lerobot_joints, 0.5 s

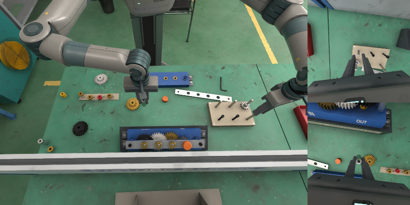R joints 87 30 -90 100 -94 89 -100, 612 -124 110, 1 -1 -100, -17 -99 1, 20. L joints 85 35 -80 58 -97 94 -152, 766 367 132, 0 0 -100, 10 -100 0, 24. Torso joints 735. Base. Camera 933 -126 736, -44 7 -90, 18 98 -1
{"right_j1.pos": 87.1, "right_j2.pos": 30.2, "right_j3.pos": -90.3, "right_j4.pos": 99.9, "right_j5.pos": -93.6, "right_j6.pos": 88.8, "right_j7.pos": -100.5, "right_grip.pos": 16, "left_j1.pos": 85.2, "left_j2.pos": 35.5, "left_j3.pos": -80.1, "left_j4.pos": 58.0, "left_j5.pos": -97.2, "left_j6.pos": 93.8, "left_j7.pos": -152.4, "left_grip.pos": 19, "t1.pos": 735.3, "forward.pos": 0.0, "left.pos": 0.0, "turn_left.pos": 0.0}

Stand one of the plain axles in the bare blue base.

{"right_j1.pos": 87.0, "right_j2.pos": 17.3, "right_j3.pos": -91.2, "right_j4.pos": 104.3, "right_j5.pos": -93.7, "right_j6.pos": 88.9, "right_j7.pos": -83.1, "right_grip.pos": 0, "left_j1.pos": 85.5, "left_j2.pos": 35.5, "left_j3.pos": -80.0, "left_j4.pos": 58.0, "left_j5.pos": -97.1, "left_j6.pos": 94.1, "left_j7.pos": -152.4, "left_grip.pos": 19, "t1.pos": 731.9, "forward.pos": 0.0, "left.pos": 0.1, "turn_left.pos": 0.0}
